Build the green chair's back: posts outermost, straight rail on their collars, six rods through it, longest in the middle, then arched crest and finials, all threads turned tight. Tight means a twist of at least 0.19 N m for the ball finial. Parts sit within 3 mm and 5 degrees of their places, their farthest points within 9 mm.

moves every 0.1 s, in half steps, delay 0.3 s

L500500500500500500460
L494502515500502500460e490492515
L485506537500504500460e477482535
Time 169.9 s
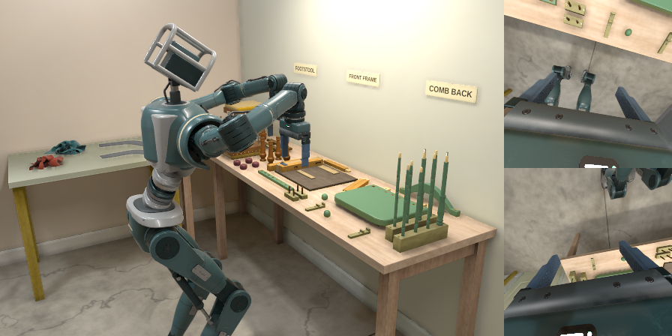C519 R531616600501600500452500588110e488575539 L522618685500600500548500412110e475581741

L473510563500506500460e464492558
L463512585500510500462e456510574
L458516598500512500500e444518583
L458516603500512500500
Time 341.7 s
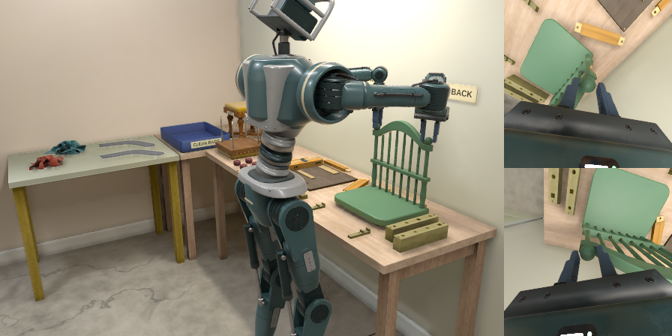C519 R659618661500600500417500556033e633564590 L628618723500600501555499583033e555567740

R500500500
hold
L500500500
hold
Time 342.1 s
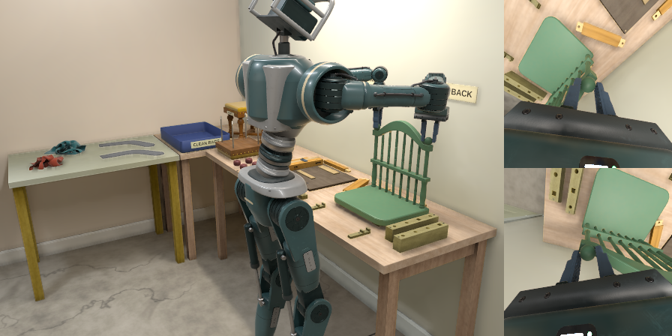C519 R659618661500600500416500554027e633564590 L628618723500600501554499584026e555567740

hold
R500500500500546500500 L500500500500546500500
R500500500498592499500 L500500500500592500500
R500500500497610501500 L500500500500610500500e502492501
R500500500497612501500 L500500500500610500500
R500500500497612501500 L500500500500612500500
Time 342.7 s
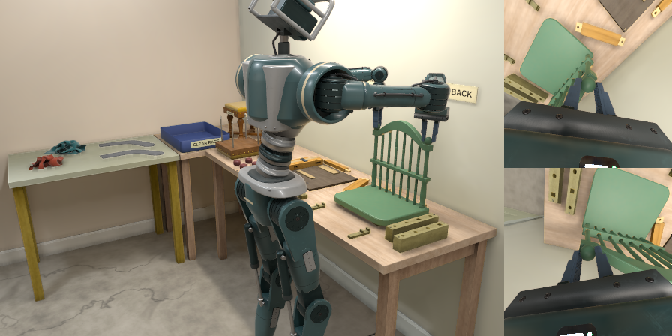C519 R659618661500600500423500564026e633564590 L628618723500600501564499577025e555567740

R498500499497612501500 L500500500500612500500
R498500499497612501500 L500500500500612500500e499490502
R498500499496612503500 L500500500503612499500
R498500499496612503500 L500500500503612499500
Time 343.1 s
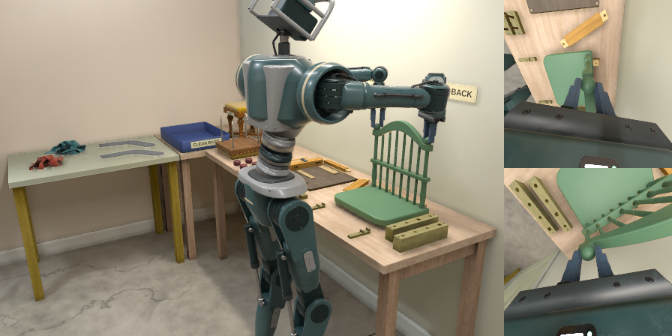C519 R660618661500600501494499600026e633565590 L628618723500600500600500506025e555566740

R498500499496612503500 L501500503500612500500
R498500499496612503500 L501500503500612500500
R498500499495612504500 L500500500503612499500e496492503
R496500498497612505500 L500500500503612499500
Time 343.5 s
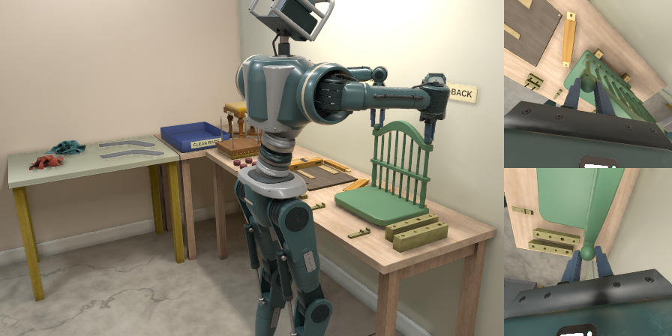C519 R660618661501600501569499573026e633566590 L627618723500600500573500431025e555565740

R496500500498612504500 L500500500501612498500
R497500501498612504500 L502500501501612498500
R497500501497612505500 L502500501501612498500e499490502
R497502501500612504500 L502500501501612498500
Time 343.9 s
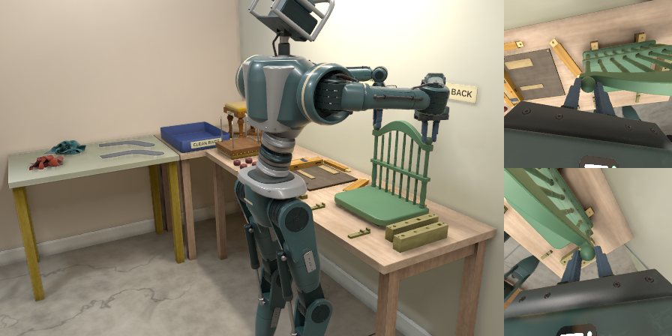C519 R660618661502600500600498499026e633567590 L627618723500600500499500400025e555564740

R497502501501612503500 L500500500501612498500
R497502501501612503500 L500500500501612498500
R499502502499612502500 L500500500501612498500
R500502500499612502500 L502500501501612498500e496494503
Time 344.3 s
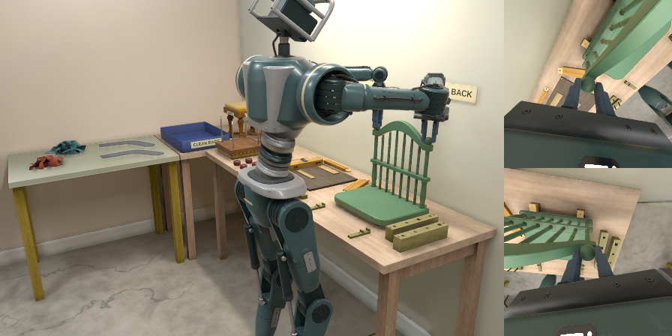C519 R659618661501600499559499420026e632568591 L627618723500600500420500441025e555564740

R500502500499612502500 L502502501501612498500
R500502500499612502500 L502502501501612498500
R500502500499612502500 L500502500501612498500
R500502500497610501500 L502502501500612500500e500494500
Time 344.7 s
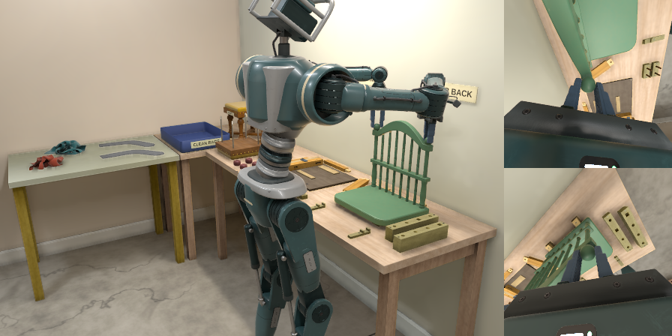C519 R659618661500600499482500402026e632569591 L627618723500600501402500519025e555563740

R498502499497610501500 L502502501500612500500
R499502497497612501500 L500502500501612498500
R501502498497606501500 L500502500501606498500
R500500500500496500500 L500500500500496500500
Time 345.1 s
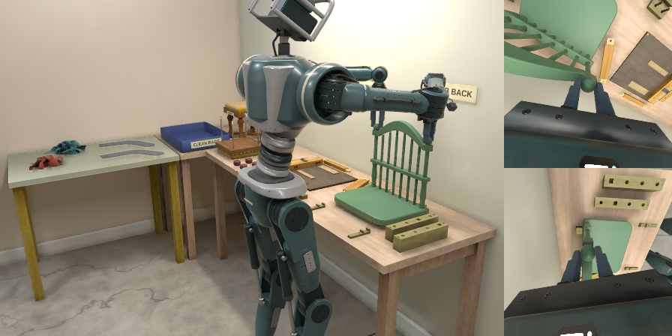C519 R659618662500600500416500446026e632570591 L628618723499600501447499585025e555563740

hold
hold
hold
hold
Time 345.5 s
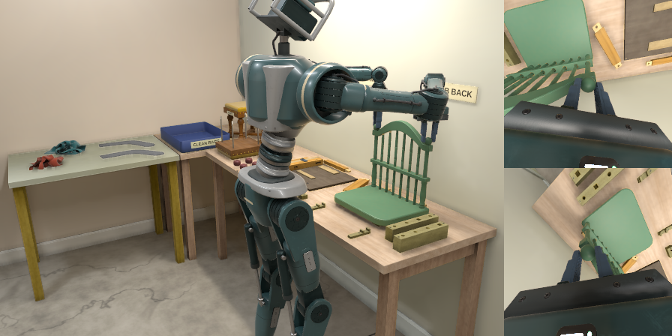C519 R659618662501600501403501474026e632570590 L627618723500600501475499597025e555563740

R500496500500500500510 L502496501500498500510
R500492500500492500507 L502494501500492500508
R500492500500456500500 L500494500500462500500e503492499
R500498500502418501500 L498498499500432500500
R499500502502400501500 L500502500500416500500
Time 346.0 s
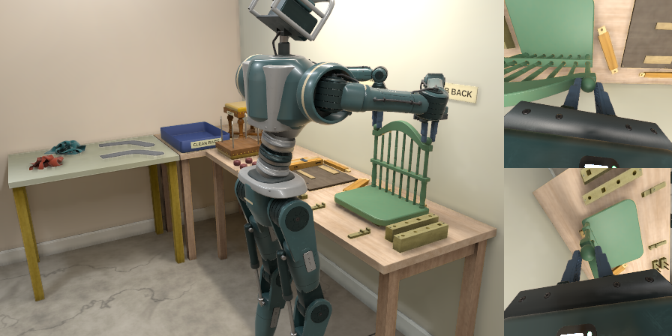C519 R659618662501600501404501472028e632570590 L627618723500600501473499596026e555563740

R502500501501396498500 L500504500500412500500
R500500500501396498500 L500504500500412500500
R500500500500396500500 L500502500500414500500e500496500
R500500500502394501500 L500502500500414500500
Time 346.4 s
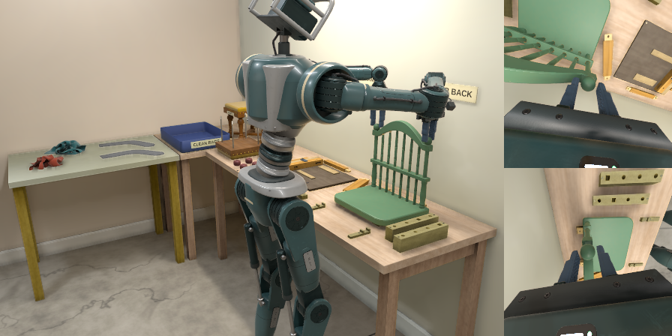C519 R659617662500600501436501423033e632568591 L628618723500600501430499572033e555563740

R500500500503394499500 L500502500500420500500
R500500500503396499500 L501502498500448500500
R500500500501396498500
R500500500501396498500
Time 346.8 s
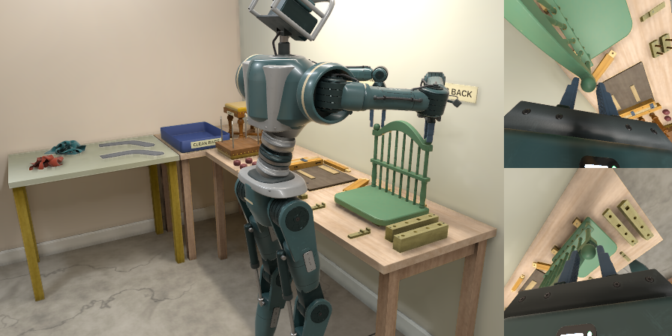C519 R659617662500600500508500400033e632567590 L628618723499600501401499516033e555564740

R500500500500394500500
R500500500502394501500
R500502500502396501500
R501502498501396498500
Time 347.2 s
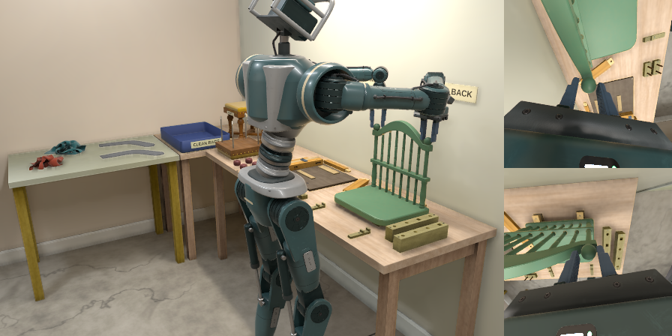C519 R659617662501600501568500427033e633567590 L628618723499600501400499501033e555564740

R500502500501394498500
R500502500503394499500
R502502501502396501500
R502502501500396500500
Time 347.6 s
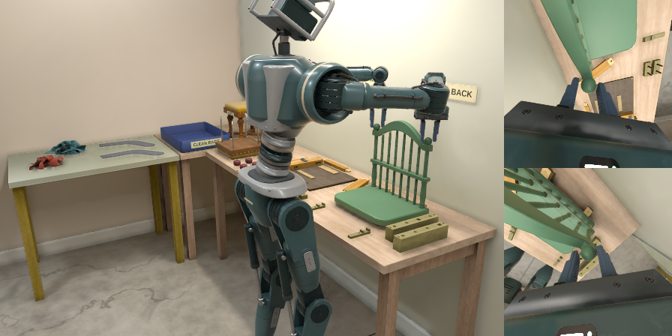C519 R659618661501600500600499495033e633566590 L628618723499600501400499501033e555564740

R499502502501402498500
R498502499503438499500
R500502500500476500500
R500500500
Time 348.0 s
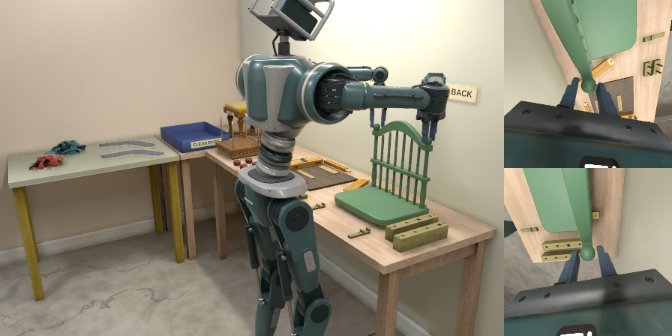C519 R659618662501600500575499566033e633565590 L628618723499600501400499501033e555564740

R499500502500500500467 L499500502500500500466
hold
L500500500
hold
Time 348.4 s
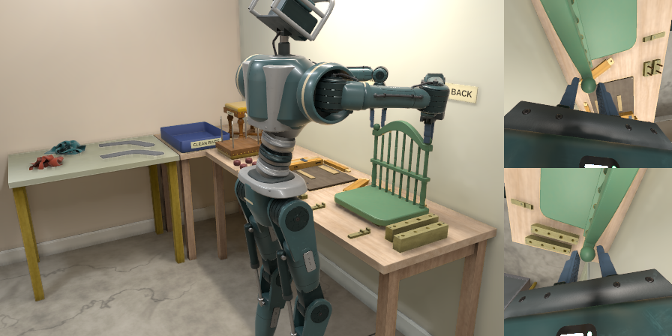C519 R659618662501600500553499585033e633565590 L628618723499600501400499501033e555564740

hold
hold
hold
hold
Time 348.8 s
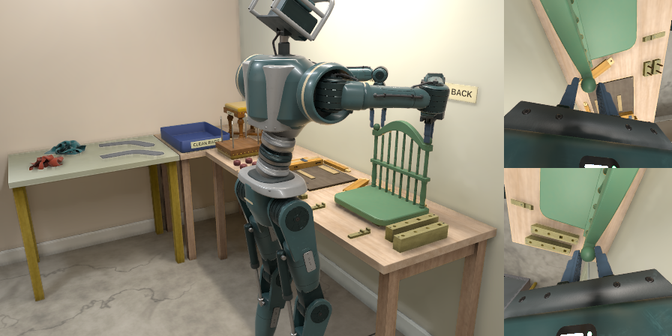C519 R659618662501600501554499584026e633565590 L628618723499600501400499501033e555564740

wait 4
R501502498
hold
hold
R501502498499542502500
R501502498499584502500
R501502498497602501500
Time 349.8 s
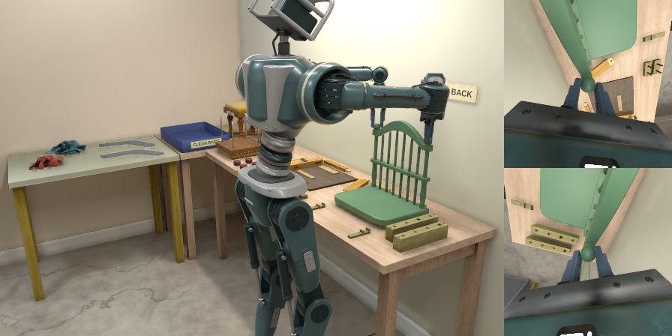C519 R659618662501600501554499584026e633565590 L628618723499600501400499501026e555564740

R501502498499604502500
R501502498499604502500
R499502497498604504500
R498502499498604504500
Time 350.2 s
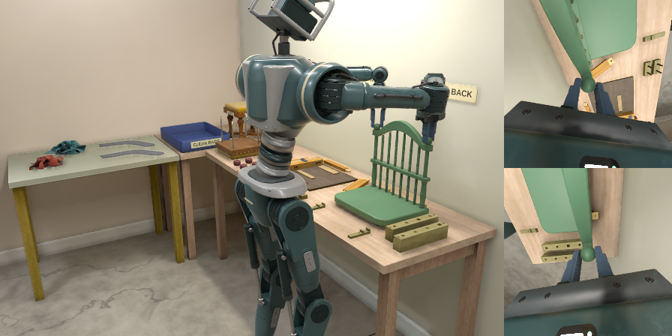C519 R659618662501600501591498541026e633566590 L628618723499600501400499501026e555564740

R498502499498602504500
R498502499498602504500
R498502499500604504500
R498502499500604504500
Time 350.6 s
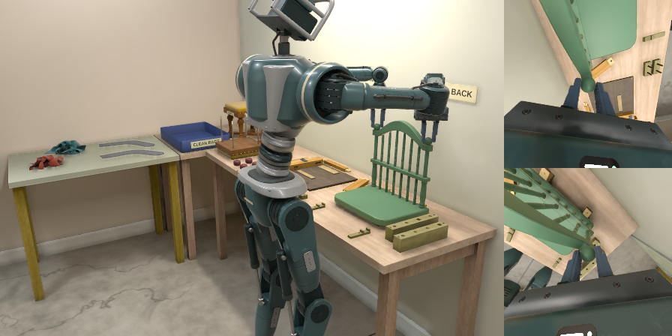C519 R659618662502600501594498467026e633567590 L628618723499600501400499501026e555564740

R498502499500600504500
R497502501501576503500
R500500500500492500500
hold
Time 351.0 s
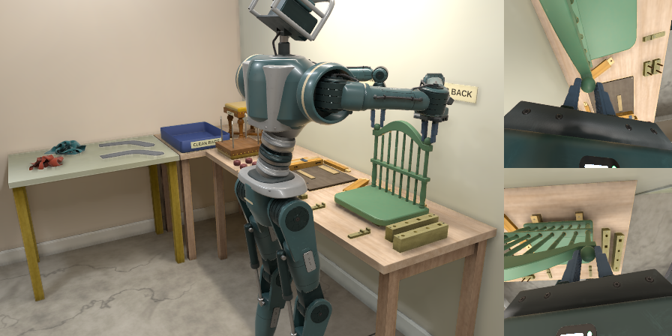C519 R659618661502600500554499416026e632567590 L628618723499600501400499501026e555564740

hold
hold
hold
R500500500500526500500 L500500500500526500500
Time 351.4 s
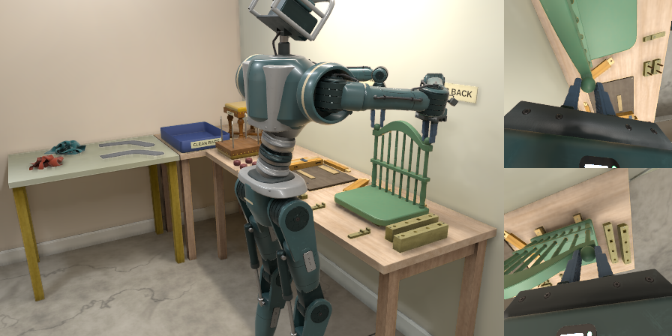C519 R659618661502600500541499409026e632568590 L628618723499600501400499501026e555564740

R503500499500548500500 L500500500500550500500
R502500501500538500500 L500500500500540500500
R502500501500516500500
L498500499500506500500
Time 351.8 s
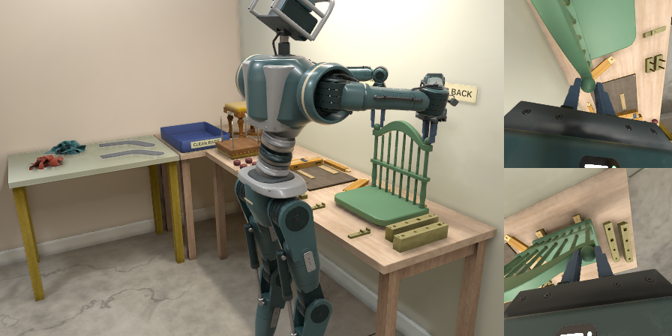C519 R659618661502600500531499405026e632568590 L628618723499600501401499513026e555564740

hold
R502500501501504498500
R502500501500514500500 L498500499500506500500
R502500501500522500500
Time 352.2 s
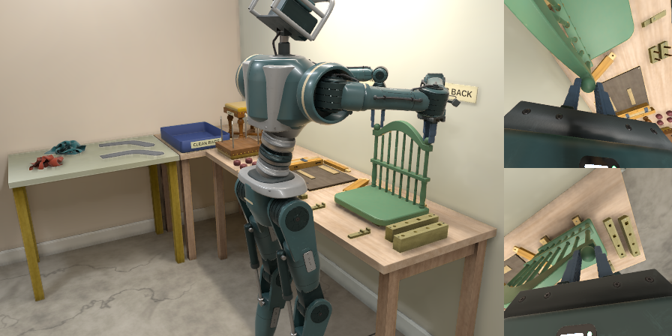C519 R660618661502600499520499402026e632568591 L628618723499600501403499524026e555564740

R502500501501518498500 L498500499500506500500
hold
hold
hold
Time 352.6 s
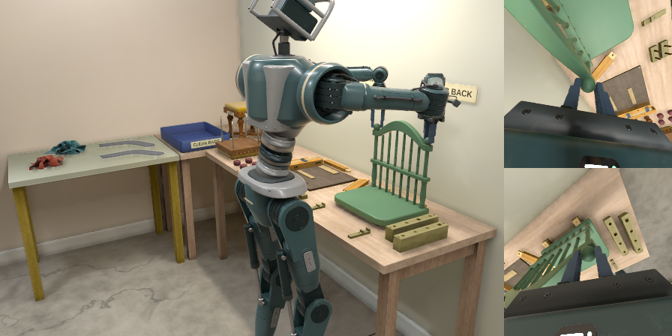C519 R660618661502600499511499401026e632568591 L627618723500600501403499525026e555564740

R504500500500502500500 L498500499500502500500
hold
R503500499500502500510 L498500499500502500510
R503500499501502498507 L498500499500502500507
hold
R499500502500500500500 L502500501500500500500
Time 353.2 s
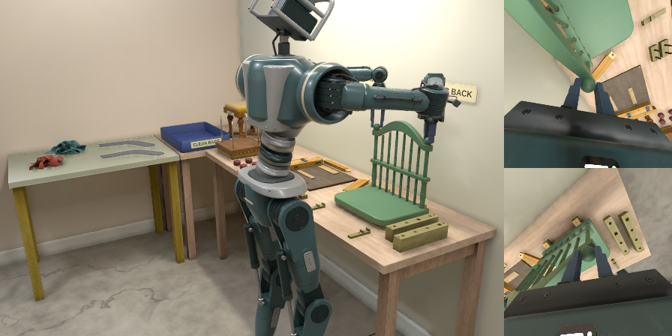C519 R660618661501600499511499401026e632568591 L627618723500600501403499526026e555564740

R499498502500500500508 L502496501500500500508
R496480498 L498480499
R490458493500500500537 L488460496500500500534
R471446478 L465448488
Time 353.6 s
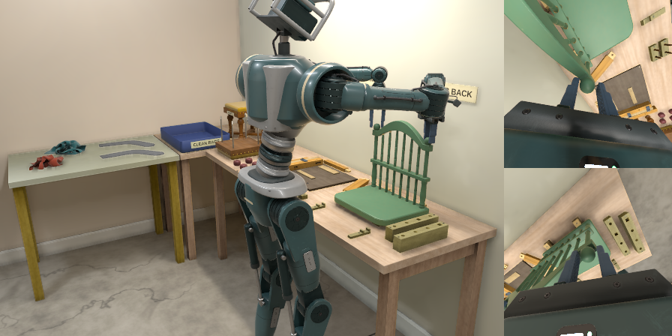C519 R660618661502600500510499400033e632568591 L627618723499600501404499526033e555564740

R450448462 L440448481
R434456449 L420454475e449478540
R427466442 L410464472e443482538
R425472441 L408472473e443490535
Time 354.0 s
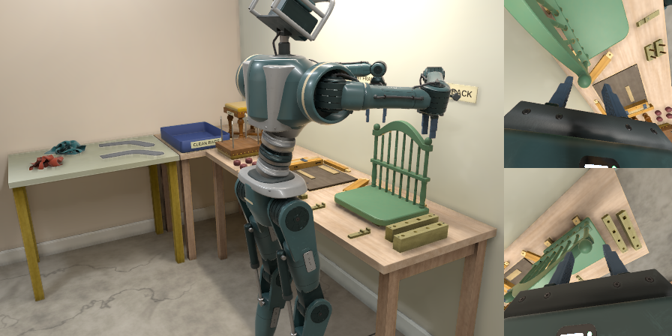C519 R657611659502600500510500400059e633565588 L624611722499600501404499526059e553561742

R432474445e495486443 L416474475499502502500e447492526
R446478457e495476454 L434478480e463492519
R460486469e497480467 L453486486e475496512
R479494484499502502500 L477494492e488496505
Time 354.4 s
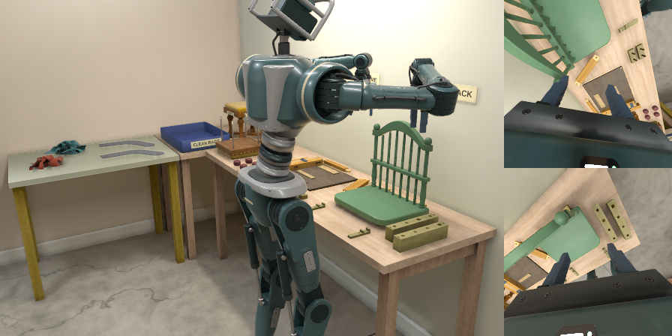C519 R642603648503600500510500400070e633563574 L606603716500600501404500526070e541558750

L492498498
hold
R500502500
hold
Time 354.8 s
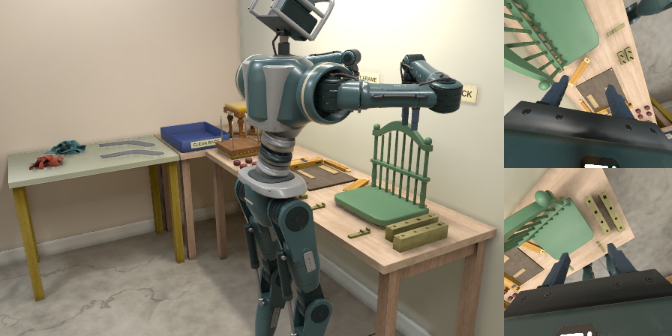C519 R634600641502600500509500400070e632559566 L596599713500600501404500527070e535556754

hold
hold
hold
hold
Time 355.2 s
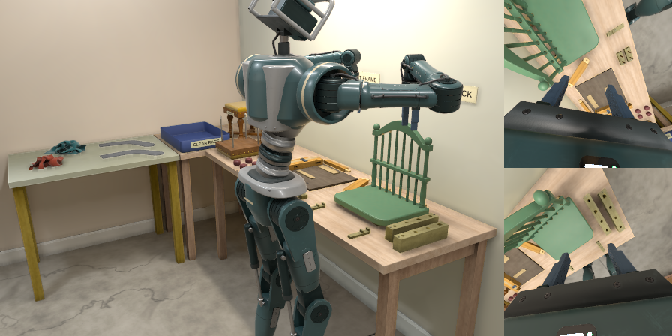C519 R634600641502600500509500400070e632559566 L596600713500600501404499527070e535556754

hold
hold
hold
hold
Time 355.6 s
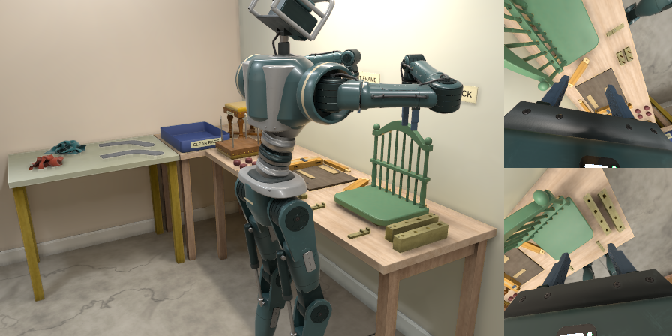C519 R634600641502600500509500400070e632559566 L596600713499600501404499527070e535556754

hold
hold
hold
hold
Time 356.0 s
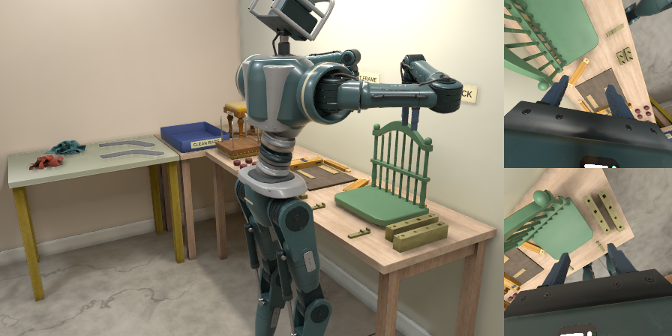C519 R634600641502600500509500400070e632559566 L596600713499600501404499527070e535556754

done
